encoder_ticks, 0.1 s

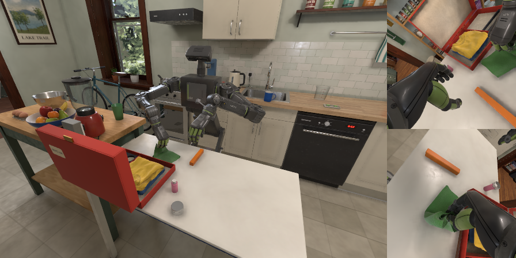R joints 76 24 -81 82 86 -70 -24, 508 -39 879, -4 -23 -97, 19 95 -23, 0, tips 15 44 122, 22 56 126, 4 54 125, -13 48 122, -28 50 109. L joints 67 52 -52 110 64 -80 30, 515 208 999, 0 -1 -100, -94 34 -1, 60, tips 15 -9 124, 21 -84 125, 4 -84 126, -13 -84 122, -28 -87 109. Torso joints 399. Base. Camera 1263 560 1469, -80 -40 -45, -45 89 1
2916,2323,1129,2980,3026,1256,1777,0,15,44,122,22,56,126,4,54,125,-13,48,122,-28,50,109,2807,2643,1452,3303,2774,1143,2388,60,15,-9,124,21,-84,125,4,-84,126,-13,-84,122,-28,-87,109,399,0,0,2048

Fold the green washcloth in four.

2924,2282,1113,2944,3012,1238,1790,0,22,80,99,19,29,113,4,41,119,-12,48,121,-27,51,109,2807,2643,1452,3303,2775,1143,2388,60,15,-9,124,21,-84,125,4,-84,126,-13,-84,122,-28,-87,109,399,0,0,2048
